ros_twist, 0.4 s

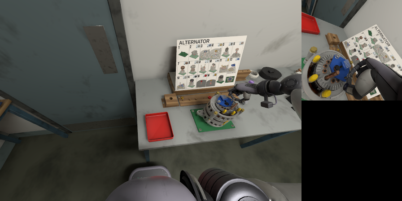R 401 -443 182, 0 0 -100, 91 42 0, 4, tips 14 26 90, 15 49 91, 6 37 56, -8 35 49. Base. Head -6 54. Camera 122 -10 612, 58 -6 -81, -10 -100 0

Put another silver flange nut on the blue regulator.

twist: {linear: {x: -0.002, y: 0.000, z: -0.020}, angular: {x: 0.00, y: 0.00, z: 0.00}}
gripper: {position: 0.000}
thumb: {thumb_x: 0.000, thumb_y: 0.000, thumb_z: 0.000}
index: {index_x: 0.000, index_y: 0.000, index_z: 0.000}
middle: {middle_x: 0.000, middle_y: 0.000, middle_z: 0.000}
ring: {ring_x: 0.000, ring_y: 0.000, ring_z: 0.000}
cmd_vel: {linear: {x: 0.000, y: 0.000}, angular: {z: 0.000}}
head: {pan: 0.00, tilt: 0.00}
